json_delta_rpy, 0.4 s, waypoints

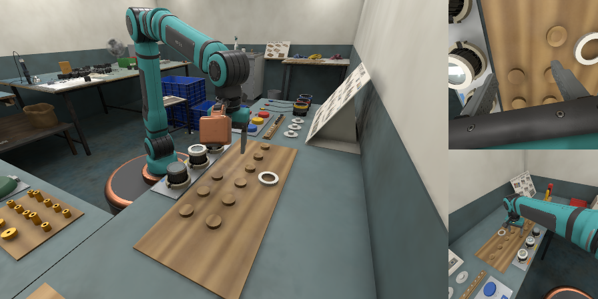R 517 -439 88, -1 0 -100, 99 -15 -1, 76. Camera 586 -986 391, -13 86 -49, 99 14 -2

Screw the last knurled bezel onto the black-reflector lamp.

{"arm": {"position": {"x": 84.3, "y": -24.8, "z": -18.3}, "rotation": {"roll": 0.2, "pitch": -0.5, "yaw": 55.5}}}
